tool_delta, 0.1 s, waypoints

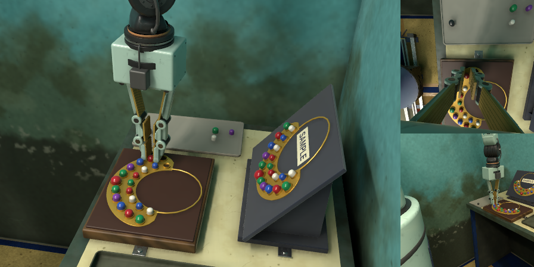R -82 584 816, 0 100 0, 96 0 -28, 13. Camera 639, 2 55 83, 100 -3 0

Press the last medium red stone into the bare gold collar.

R500500507499501500487
